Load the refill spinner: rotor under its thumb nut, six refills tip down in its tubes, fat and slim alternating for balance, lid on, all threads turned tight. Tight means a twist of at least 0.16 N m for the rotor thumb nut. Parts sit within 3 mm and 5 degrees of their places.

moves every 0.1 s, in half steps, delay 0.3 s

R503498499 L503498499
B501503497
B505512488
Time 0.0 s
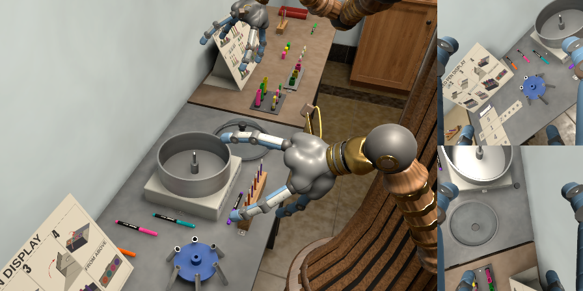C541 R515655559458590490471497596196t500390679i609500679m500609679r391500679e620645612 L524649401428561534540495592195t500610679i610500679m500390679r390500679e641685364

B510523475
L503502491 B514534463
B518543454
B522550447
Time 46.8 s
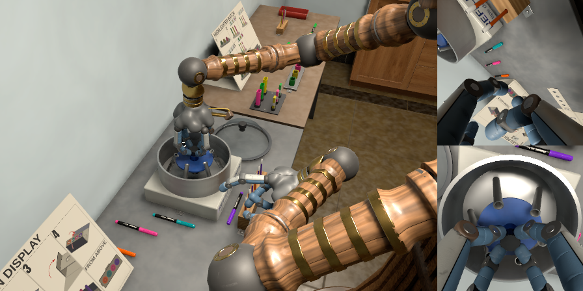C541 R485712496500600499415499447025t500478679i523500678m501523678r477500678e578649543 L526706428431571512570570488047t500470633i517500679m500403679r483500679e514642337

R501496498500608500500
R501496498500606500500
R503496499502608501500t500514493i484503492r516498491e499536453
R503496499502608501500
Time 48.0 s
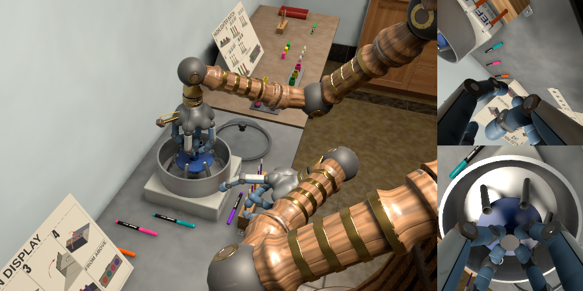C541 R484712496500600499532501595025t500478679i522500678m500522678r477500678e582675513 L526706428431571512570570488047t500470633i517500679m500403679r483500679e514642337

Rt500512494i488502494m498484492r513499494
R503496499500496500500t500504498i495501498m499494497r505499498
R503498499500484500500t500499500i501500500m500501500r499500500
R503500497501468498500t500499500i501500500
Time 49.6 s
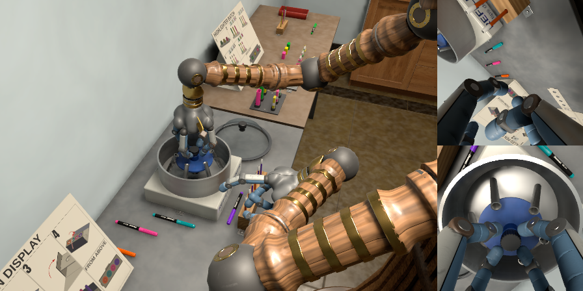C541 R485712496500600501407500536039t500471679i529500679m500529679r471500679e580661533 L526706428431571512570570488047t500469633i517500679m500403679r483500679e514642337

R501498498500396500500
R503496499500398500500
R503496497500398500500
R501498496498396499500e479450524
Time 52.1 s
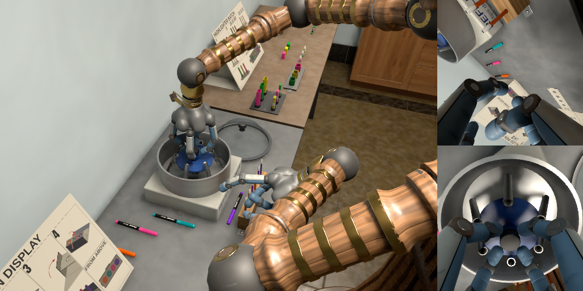C541 R485712496501600500599499488039t500471679i529500679m500529679r471500679e567618556 L526706428431571512570570488047t500470633i517500679m500403679r483500679e514642337

hold
R501498498502502501500t500506500m500495500r504500500
Rt500499500i495500500m500494500r505500500
R503498497t500499500i495500500m500494500
R503498497500504500500i500499500m500499500r505500500
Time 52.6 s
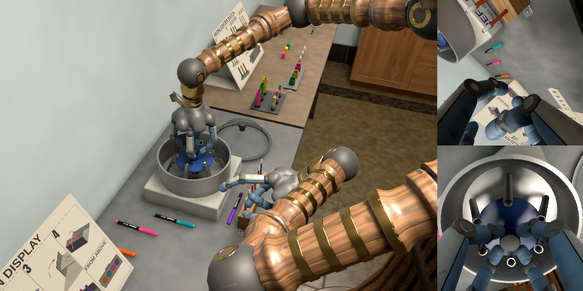C541 R484712496500600500599500488031t500475679i526500679m500526679r474500679e567618555 L526706428431571512570570488047t500469633i517500679m500403679r483500679e514642337

R503498499500516500500t500507498i493500496m500493496r506501497
R501500498500532500500t500512495i486500492m500486492r513501493
R501500498500560500500t500513494i483501491m500483490r516500490e505520493
R503498499499586502500t500511495i485501492m499484491r514499492
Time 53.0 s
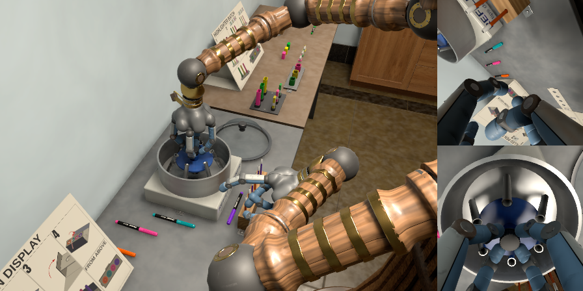C541 R485712496500600500599500484030t500474679i525499680m500524680r476499680e567618555 L526706428431571512570570488047t500469633i517500679m500403679r483500679e514642337

R503498499502596501500t500511494i483502491m498483490r515498491
R503498497502598501500t500513493i482502490m498481489r517498490e507536487
R501498496500600500500
R501496498500600500500m499482490
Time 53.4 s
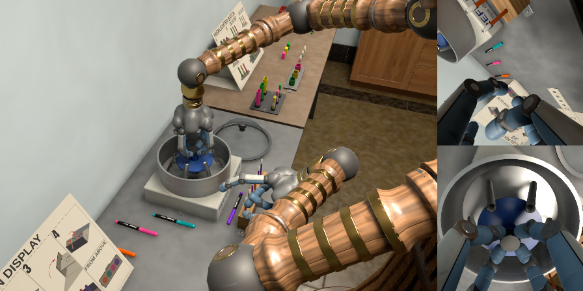C541 R484712496500600500578500438026t500477679i523499678m501522679r477501678e569623555 L525706428431571512570570488047t500470633i517500679m500403679r483500679e514642337

R503496499500598500500r517499491
R503496497500598500500e509540480
R503496497500598500500
R503496497502600501500
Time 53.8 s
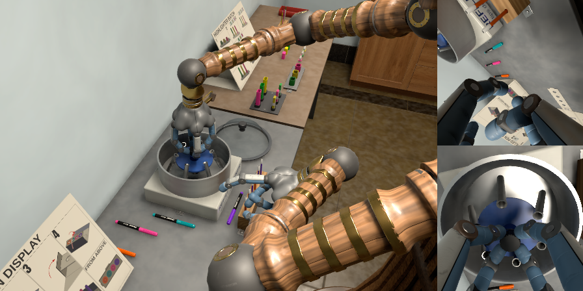C541 R484713496500600500514500401026t500477678i523500678m500522678r478500678e572632552 L526706428431571512570570488047t500469633i517500679m500403679r483500679e514642337

R503496497502602501500e507544473
R501496496500604500500
R501496496500604500500
R503496497500602500500e506544466
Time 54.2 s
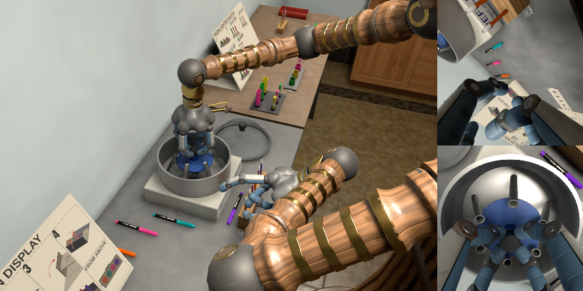C541 R484713496500600500442500418026t500477678i523500678m500523678r477501678e576642547 L526706428431571512570570488047t500469633i517500679m500403679r483500679e514642337

R503496497502602501500
R501496496502606501500i483502491m498482491r517497491
R501496496500608500500e504542457
R501496496500608500500i483503491m498481490
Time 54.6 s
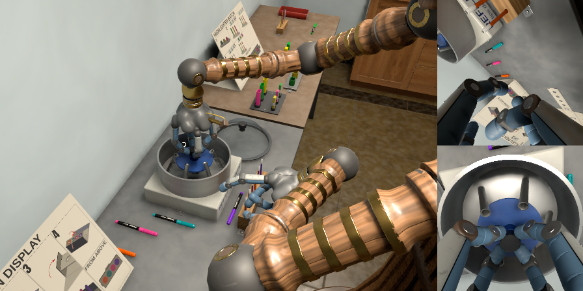C541 R485713496500600500401500484026t500478678i523500678m500523678r477501678e579652541 L526706428431571512570570488047t500470633i517500679m500403679r483500679e514642337

R501496498502608501500
R503496497502608501500e500536451
R503496497502608501500
R501496496502608501500e498530451
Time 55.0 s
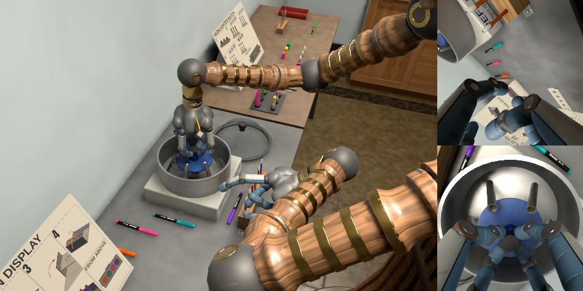C541 R484713496500600499421501561026t500478678i523500678m500523679r477500678e581662531 L526706428431571512570570488047t500469633i517500679m500403679r483500679e514642337

R501496496502608501500
R503496497502608501500e495526454
R503496497502604501500
R503496497502566501500t500513493i483501491r517499491
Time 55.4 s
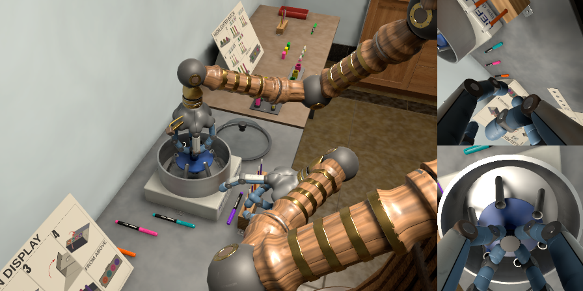C541 R484713496500600500491500600026t500478678i523501678m499523679r477500678e582671520 L526706428431571512570570488047t500469633i517500679m500403679r483500679e514642337

R503496497500524500500
hold
hold
Rt500511494i486502493m499485492r514499493
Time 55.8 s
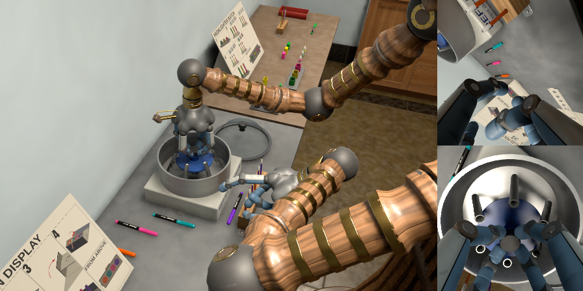C541 R484713496500600500550500587026t500478678i523500678m500523679r477500678e582676511 L525706428431571512570570488047t500470633i517500679m500403679r483500679e514642337

R501494496502494501500t500504498i495501497m499494497r505500497
R501494496502482501500t500499500i501500500m500501500r499500500
R503494499501466503500t500499500i501500500m500501500r499500500e497486520
R503494499500434500500t500498500i501500500m500501500r499500500
R503496499500406500500t500498499i502500499m500502499r498500499e492472546
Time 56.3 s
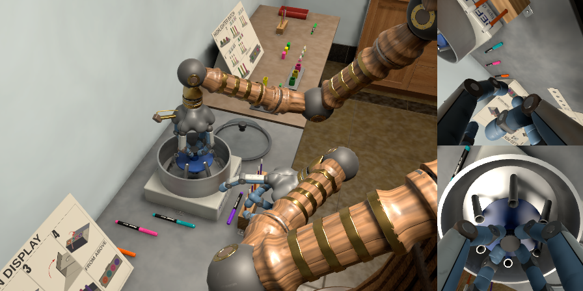C541 R484713496500600500550500587026t500477678i523500678m500523679r477500678e582676510 L526706428431571512570570488047t500469633i517500679m500403679r483500679e514642337

R501496498500394500500t500497499i503499499m500503499r497500499
R501496498500392500500r497500500e492464554
R501498498500390500500m500503500
R503498499501390498500t500499501i501500501r498500501e489458551
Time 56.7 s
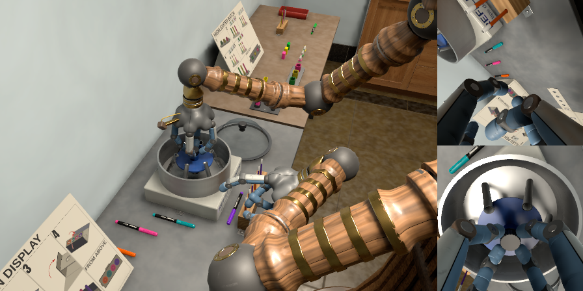C541 R485712496500600501505499600031t500475678i525501678m500525679r475500678e582673517 L526706428431571512570570488047t500469633i517500679m500403679r483500679e514642337

R503496497499392497500t500499501i501500501
R501496498498392499500e487452550
R501498498500392500500
R503498499500392500500
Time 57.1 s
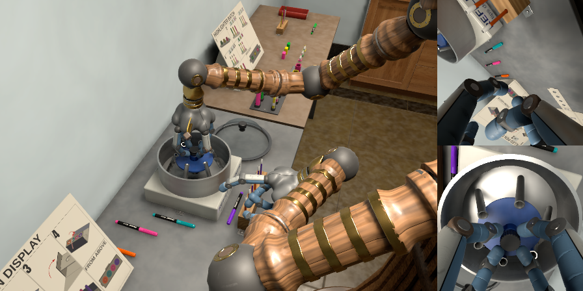C541 R485712496499600501429499571037t500472678i528500678m500528678r472500678e581665528 L526706428431571512570570488047t500470633i517500679m500403679r483500679e514642337

R503496499499394497500r499500500e484448541
R501496498499396497500
R501498498500398500500e482448534
R503498497500398500500
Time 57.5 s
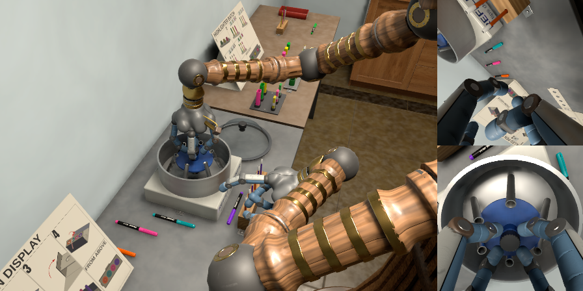C541 R485712496499600501400499496038t500471679i529500679m500529678r472500678e579655538 L526706428431571512570570488047t500469633i517500679m500403679r483500679e514642337

R503496499500396500500
R501496496500396500500
R501496496501398498500e478450520
R503498497501400498500
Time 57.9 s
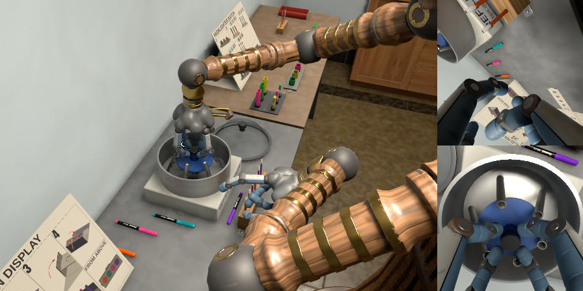C541 R485712496500600501433500426038t500471679i529500679m500529678r471500679e576644547 L526706428431571512570570488047t500469633i517500679m500403679r483500679e514642337

R503498499500402500500
R503498499498402499500e483456513
R503496499500402500500
R501496498500402500500
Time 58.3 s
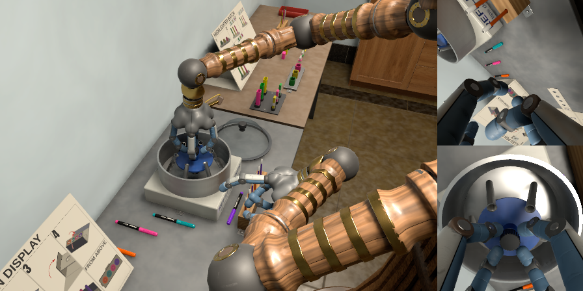C541 R485712496500600501505501400038t500471679i529500679m500529678r471500679e572633551 L526706428431571512570570488047t500470633i517500679m500403679r483500679e514642337

R501498498500402500500
R501498498500402500500e479460505
R503496499500406500500
R503496499500440500500
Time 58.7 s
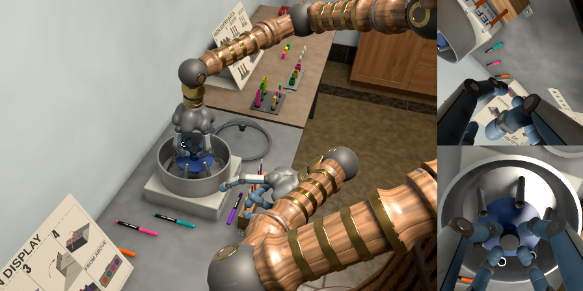C541 R485712496500600501572501430038t500471679i529500679m500529678r471500679e570624554 L526706428431571512570570488047t500469633i517500679m500403679r483500679e514642337

R503498499500478500500
hold
hold
Rt500502500i498500500m500499500r502500500
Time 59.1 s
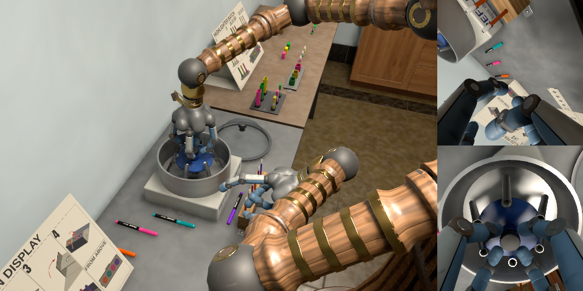C541 R484712496500600500599500486038t500471679i529500679m500529678r471500679e567617556 L526706428431571512570570488047t500469633i517500679m500403679r483500679e514642337

R501498496500502500500t500505500i495500500m500496500r504500500
hold
Rt500505500i495500500m500496500r504500500
R503498499500502500500t500505500i495500500m500496500r505500500
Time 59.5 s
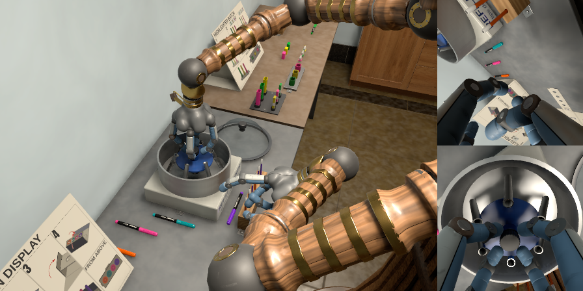C541 R484712496500600500599500488038t500471679i529500679m500529678r471500679e567617556 L526706428431571512570570488047t500470633i517500679m500403679r483500679e514642337

R503498499500504500500t500501500i499500500m500496500
R503498497500516500500t500499499m501500500r502500500
R503498497502532501500t500506497i492500496m500493497r507500497
R503500499502560501500t500512494i484500492m500487493r513500493
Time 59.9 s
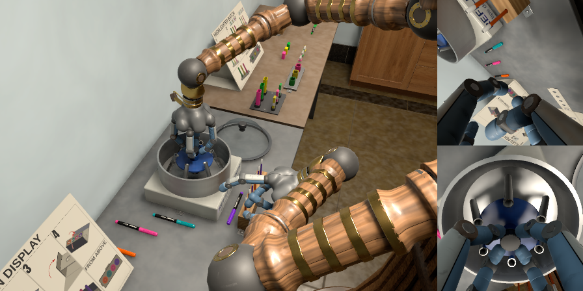C541 R484712496500600500599500487029t500477679i524500679m499525679r475500679e567617556 L526706428431571512570570488047t500469633i517500679m500403679r483500679e514642337

R503500499500586500500t500516493i479501489m499482490r518500490e508532490
R503498497500596500500t500514493r518499490
R503498497500598500500
R503496497499598502500
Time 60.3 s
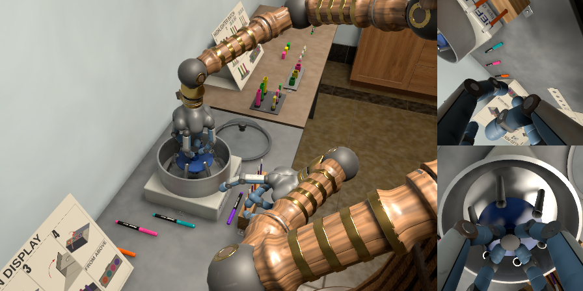C541 R484712496500600501592501461027t500477679i523500679m500523679r477500679e568620555 L526706428431571512570570488047t500469633i517500679m500403679r483500679e514642337

R503498497500598500500m501483491e509538486
R501498496500600500500
R501496496500602500500
R501496496500602500500
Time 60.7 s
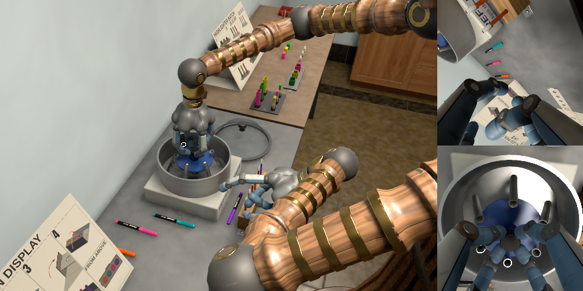C541 R484712496500600500542500409025t500478679i522500679m499523678r477500679e572629553 L526706428431571512570570488047t500470633i517500679m500403679r483500679e514642337

R501498496500602500500e509544475
R501496496502604501500
R501496496502604501500
R501498496499602502500e509546467
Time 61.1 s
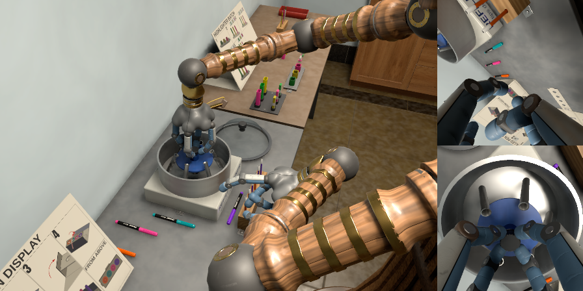C541 R485712496500600500467500406025t500478679i522500679m499523678r477500678e575639549 L526706428431571512570570488047t500469633i517500679m500403679r483500679e514642337

R501496498499602502500
R501496498500604500500
R501496496502606501500e506544460
R501496496502606501500
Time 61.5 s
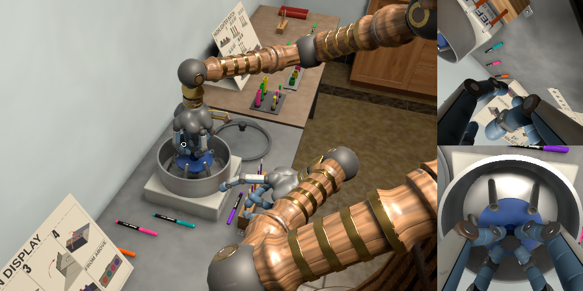C541 R485712496500600500410500457025t500478679i522500679m499523678r477500678e578649543 L526706428431571512570570488047t500469633i517500679m500403679r483500679e514642337

R501496498501608503500
R501496498501608503500i482499490r518500489e504542453
R501496498500608500500
R501496498500608500500e500534451
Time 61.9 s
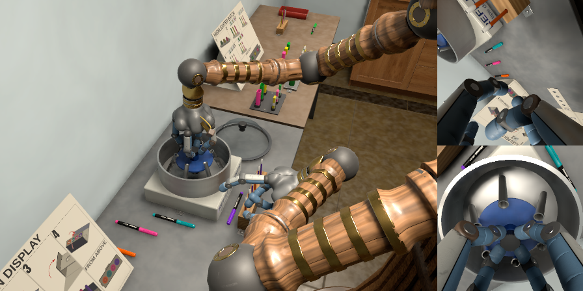C541 R485712496500600500406500535025t500478679i522500679m499523678r477500679e580659534 L526706428431571512570570488047t500470633i517500679m500403679r483500679e514642337

R501496498501608503500
R503496499502608501500e499528453
R503496499502608501500
R501496498502600501500e496520458
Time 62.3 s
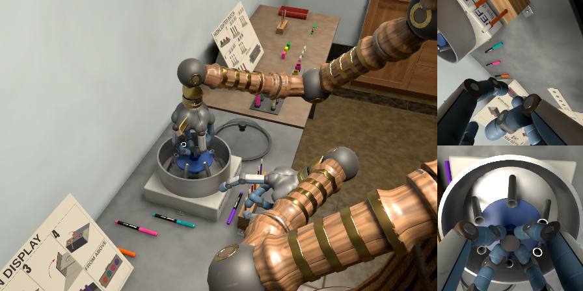C541 R484712496500600499463501593025t500478679i522500679m500523678r477500678e582669523 L526706428431571512570570488047t500469633i517500679m500403679r483500679e514642337

R503496499502562501500
R503496499502522501500
hold
Rr518499490
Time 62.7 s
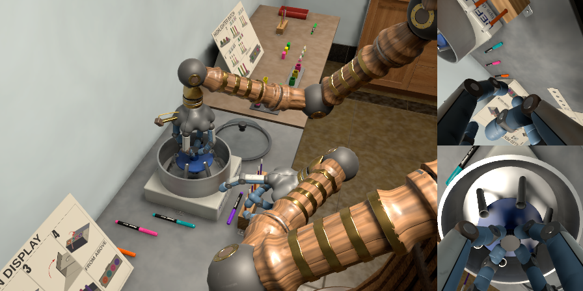C541 R484713496500600500541500591025t500478679i522500679m500523678r477500678e582675512 L526706428431571512570570488047t500469633i517500679m500403679r483500679e514642337

Rt500510495i486500493m500487493r513499493
Rt500503499i495500498m500495498r505500498
R503496499500496500500t500499500i501500500m500501500r499500500
R503496499500484500500t500499500i501500500m500501500r499500500
